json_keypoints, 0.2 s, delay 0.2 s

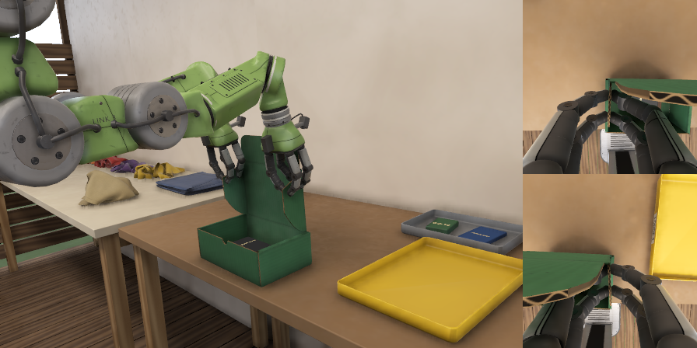R 624 -109 196, 24 1 -97, 4 -100 0, 0, tips 18 -6 146, 18 6 146, -18 6 146, -18 -6 146. L 624 113 197, 25 -1 -97, -4 -100 -1, 0, tips 18 6 146, 18 -7 145, -18 -7 146, -18 5 145. Base. Camera -10 -731 406, 65 74 -20, 74 -67 -7
{"right": {"points": [595.2, -109.9, 312.9, 623.9, -99.1, 196.4, 624.7, -119.1, 196.5], "thumb": [18.2, -6.3, 145.6], "index": [18.4, 5.9, 145.6], "middle": [-18.4, 6.3, 146.3], "ring": [-18.4, -5.8, 145.9]}, "left": {"points": [594.6, 113.7, 313.4, 623.7, 103.1, 197.0, 624.6, 123.1, 197.1], "thumb": [18.2, 5.7, 146.1], "index": [18.4, -6.5, 145.5], "middle": [-18.4, -7.1, 146.1], "ring": [-18.4, 5.0, 145.3]}, "base": [0.0, 0.0, 0.000]}

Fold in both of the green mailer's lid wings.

{"right": {"points": [537.2, -103.5, 286.6, 595.5, -94.8, 181.7, 594.2, -114.7, 181.2], "thumb": [18.3, 20.9, 127.9], "index": [18.4, -30.6, 119.1], "middle": [-18.4, -32.2, 117.0], "ring": [-18.4, 32.2, 118.0]}, "left": {"points": [537.0, 107.0, 287.0, 595.8, 98.6, 182.2, 594.4, 118.6, 181.8], "thumb": [18.2, -23.1, 127.0], "index": [18.4, 29.7, 119.2], "middle": [-18.4, 33.7, 116.8], "ring": [-18.4, -30.6, 118.3]}}
